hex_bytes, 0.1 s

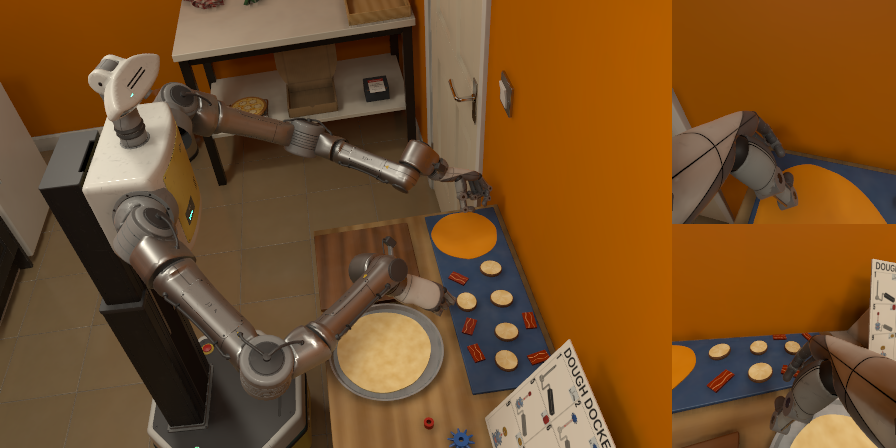R 93 1255 988, 21 89 40, 89 -1 -46, 13, tips 16 30 122, 18 71 124, 7 47 80, -11 44 71. L 250 1283 1321, 31 78 -54, -86 -2 -52, 14, tips 16 -30 122, 18 -72 124, 7 -47 80, -11 -44 71. Base. Camera 1330, -8 70 71, 99 12 0

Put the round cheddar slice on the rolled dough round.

9648318A38187EE7FBDE9800800800800800800800800800800800800800800800800800800DF0800800800800800800800800800800800800800800800
